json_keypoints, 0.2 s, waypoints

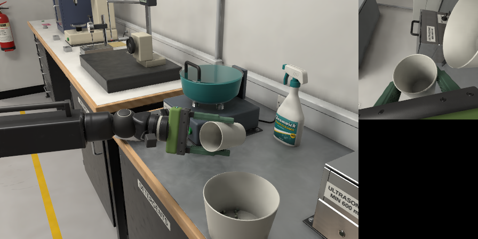R 412 -892 198, 11 -99 -6, -33 2 -94, 68. Camera -275 -974 583, 86 25 -44, 28 -96 -1
{"arm": {"points": [398.9, -773.2, 205.4, 426.8, -893.2, 239.3, 397.7, -891.1, 156.0]}}

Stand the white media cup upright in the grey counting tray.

{"arm": {"points": [439.9, -717.0, 204.9, 482.1, -833.9, 227.8, 431.6, -837.3, 167.1]}}
